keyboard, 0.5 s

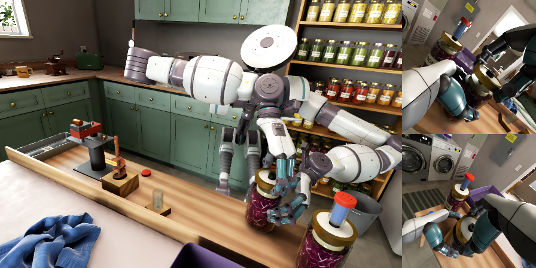R 234 351 501, 0 100 0, 5 0 -100, 88, tips 20 3 153, 30 111 154, 5 112 154. L 230 435 501, -95 30 -9, -9 0 100, 86, tips 21 -5 153, 28 -112 155, 5 -112 154. Camera 532, 3 41 91, 100 -7 0

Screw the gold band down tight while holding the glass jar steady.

R> a3 w3 q41 z13 thumb 1 -4 0 index 0 4 0 middle 0 4 0 L> x15
